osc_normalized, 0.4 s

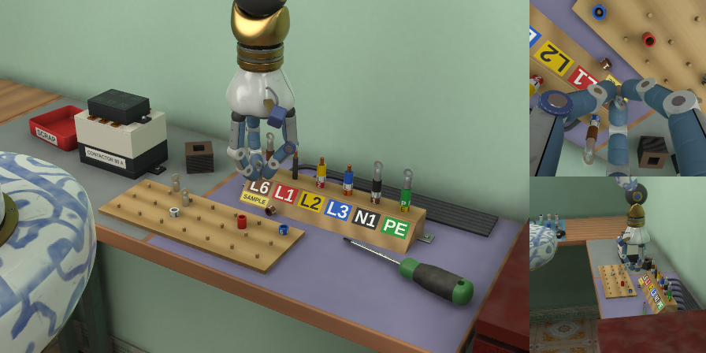R 509 -16 792, 0 0 -100, -37 93 0, 7, tips 0 -10 147, 10 6 147, -11 7 147. Base. Camera -151 -544 1243, 69 54 -48, 62 -78 1

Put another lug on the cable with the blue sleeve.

[0.333, -0.398, 0.148, 0.005, 0.007, 0.151, 0.96, 0.000, 0.000, 0.000, 0.000, 0.000, 0.000, 0.000, 0.000, 0.000, 0.000, 0.000, 0.000]
